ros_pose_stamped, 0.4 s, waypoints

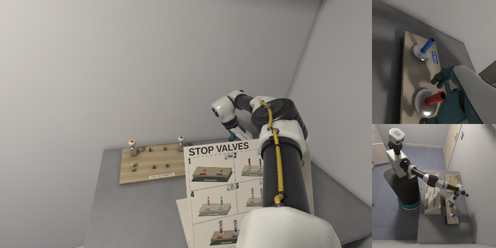R 236 -753 935, 0 0 -100, -94 -35 0, 69, tips 15 5 124, 24 89 125, 5 88 125, -10 42 59, -22 40 54. Base. Head -55 26. Camera 89 -82 1405, 48 -73 -48, -81 -58 7
pose: {position: {x: 0.2355, y: -0.7527, z: 0.9346}, orientation: {x: -0.823, y: 0.569, z: 0.001, w: 0.002}}
gripper: {position: 0.0688}
thumb: {thumb_x: 0.0149, thumb_y: 0.0048, thumb_z: 0.1242}
index: {index_x: 0.0239, index_y: 0.0887, index_z: 0.1253}
middle: {middle_x: 0.0055, middle_y: 0.0884, middle_z: 0.1251}
ring: {ring_x: -0.0101, ring_y: 0.0418, ring_z: 0.0592}
little: {little_x: -0.0219, little_y: 0.0404, little_z: 0.0544}
base: {forward: 0.0000, left: 0.0000, turn_left: 0.000}
head: {pan: -0.957, tilt: 0.452}

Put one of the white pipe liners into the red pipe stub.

pose: {position: {x: 0.2346, y: -0.7524, z: 0.9904}, orientation: {x: -0.823, y: 0.569, z: 0.001, w: 0.002}}
gripper: {position: 0.0674}
thumb: {thumb_x: 0.0153, thumb_y: 0.0053, thumb_z: 0.1248}
index: {index_x: 0.0234, index_y: 0.0881, index_z: 0.1259}
middle: {middle_x: 0.0064, middle_y: 0.0884, middle_z: 0.1256}
ring: {ring_x: -0.0100, ring_y: 0.0410, ring_z: 0.0642}
little: {little_x: -0.0208, little_y: 0.0390, little_z: 0.0584}
base: {forward: 0.0002, left: 0.0001, turn_left: 0.000}
